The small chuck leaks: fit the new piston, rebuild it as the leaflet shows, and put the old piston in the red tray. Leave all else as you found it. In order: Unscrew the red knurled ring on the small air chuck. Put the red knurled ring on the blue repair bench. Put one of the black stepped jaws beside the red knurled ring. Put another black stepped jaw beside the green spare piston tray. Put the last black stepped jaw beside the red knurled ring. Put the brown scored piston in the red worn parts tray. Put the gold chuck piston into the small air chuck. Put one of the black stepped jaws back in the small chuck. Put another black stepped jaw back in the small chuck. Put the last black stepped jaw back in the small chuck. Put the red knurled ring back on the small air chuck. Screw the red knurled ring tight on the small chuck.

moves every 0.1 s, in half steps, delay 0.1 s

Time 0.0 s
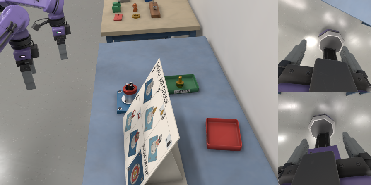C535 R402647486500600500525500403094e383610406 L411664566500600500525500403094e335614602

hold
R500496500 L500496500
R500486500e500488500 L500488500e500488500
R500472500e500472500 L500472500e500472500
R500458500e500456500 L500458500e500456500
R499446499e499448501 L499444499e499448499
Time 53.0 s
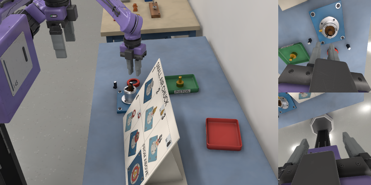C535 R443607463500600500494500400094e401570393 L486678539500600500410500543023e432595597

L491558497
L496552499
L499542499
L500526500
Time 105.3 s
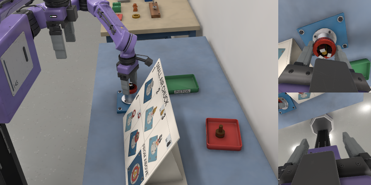C535 R443607462500600500493500400094e400570393 L481693534500600500547500588058e437616602

hold
hold
L501502501500500500514
hold
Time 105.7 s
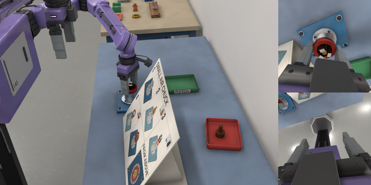C535 R443607462500600500493500400094e400570393 L481693534500600500549500587058e437617602

hold
hold
L500500500500486500500
L500500500500462500500
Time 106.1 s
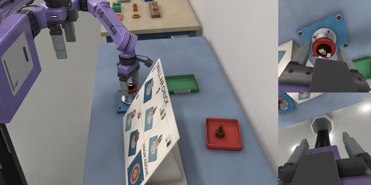C535 R443607462500600500493500400094e400570393 L482694534500600500549500587072e437617602

L500500500500428500500
L500498500500394500500e500484497
L499498499500372500500
L499498499500360500500
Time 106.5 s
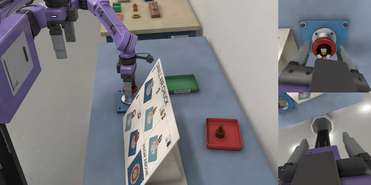C535 R443607462500600500493500400094e400570393 L482694534500600500505500600072e437615601

L500500500500358500500e503472489
L500500500500358500500
L500500500500358500500e501476490
L500498500501358501500
